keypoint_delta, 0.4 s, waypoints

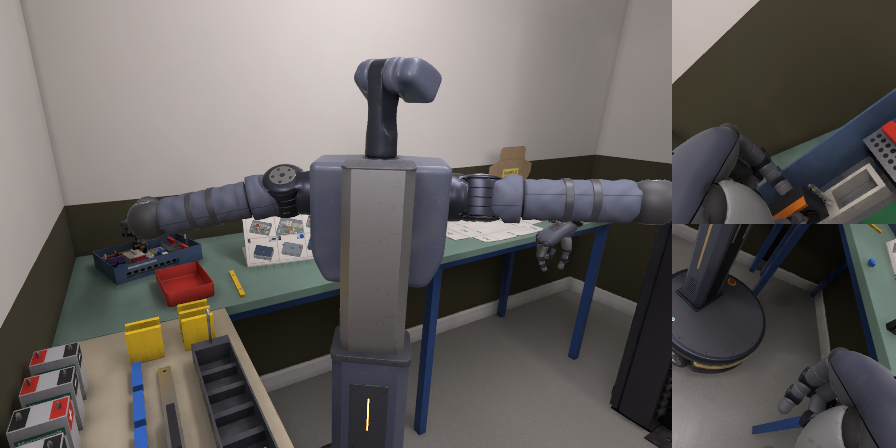R 635 457 1034, 13 99 1, -99 13 -2, 18, tips 15 24 124, 15 70 125, 7 44 73, -10 40 66, -21 39 60. L -681 485 1265, -20 96 17, 71 26 -65, 7, tips 15 -32 124, 15 -62 125, 7 -45 62, -10 -43 56, -22 -42 51. Base. Camera 547, 0 31 95, 100 -1 0

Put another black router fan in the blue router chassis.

R500500500505500501496501500t500501500i500499500m500500499r500500500l499500500 L486500514517502485526510477t501489497i501510497m500500500r500500500l501501500 B500500500
